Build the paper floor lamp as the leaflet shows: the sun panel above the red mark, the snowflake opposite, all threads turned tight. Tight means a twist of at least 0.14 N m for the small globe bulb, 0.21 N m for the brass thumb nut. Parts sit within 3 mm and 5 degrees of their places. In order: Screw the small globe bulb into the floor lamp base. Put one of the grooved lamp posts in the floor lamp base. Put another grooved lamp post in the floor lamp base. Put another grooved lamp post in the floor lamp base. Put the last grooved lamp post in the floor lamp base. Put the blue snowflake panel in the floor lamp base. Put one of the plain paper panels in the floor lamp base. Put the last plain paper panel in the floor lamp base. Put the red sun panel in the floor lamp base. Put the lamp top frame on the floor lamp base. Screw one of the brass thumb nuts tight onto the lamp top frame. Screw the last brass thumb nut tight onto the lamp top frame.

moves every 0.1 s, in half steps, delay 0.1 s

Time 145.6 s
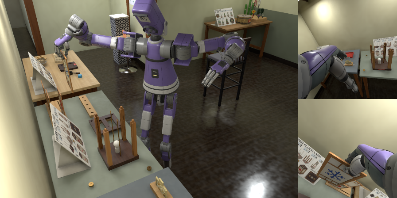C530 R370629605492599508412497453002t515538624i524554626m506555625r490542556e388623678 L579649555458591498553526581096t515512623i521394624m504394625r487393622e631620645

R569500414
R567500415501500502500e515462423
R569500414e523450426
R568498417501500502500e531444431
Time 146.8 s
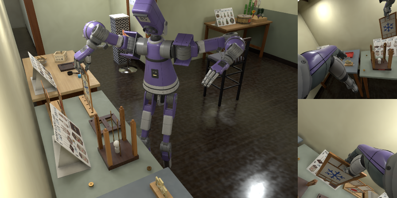C530 R413629549490599512412497453002t515538624i524554626m506555625r490542556e411598627 L579649555458591498553526581096t515512623i521394624m504394625r487393622e631620645

R568506417
R564508421501498502500
R557512427
R539524449499500503500
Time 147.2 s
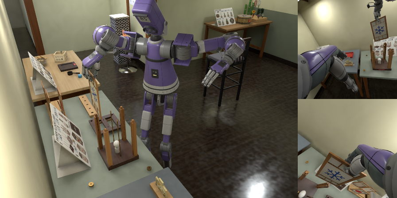C530 R427631532489598514412497452002t515538624i524554626m506555625r490542556e430600610 L579649555458591498553526581096t515512623i521394624m504394625r487393622e631620645

R522532473e530514480
R506522490
hold
hold
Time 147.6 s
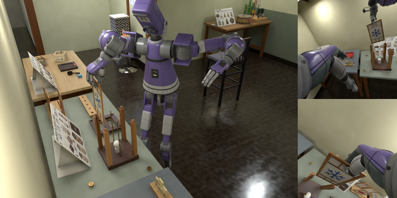C530 R432636526488598513412495453002t515538624i524554626m506555625r490542556e440603604 L579649555458591498553526581096t515512623i521394624m504394625r487393622e631620645

hold
hold
hold
R504506504501500502500
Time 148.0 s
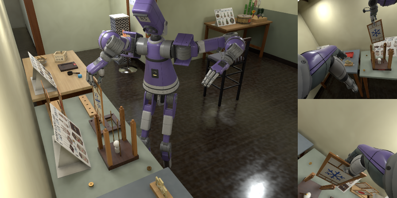C530 R432636526488598513412495452002t515538624i524554626m506555625r490542556e439603604 L579649555458591498553526581096t515512623i521394624m504394625r487393622e631620645

R509514509
R508522507501500502500
R504528503
R503526496
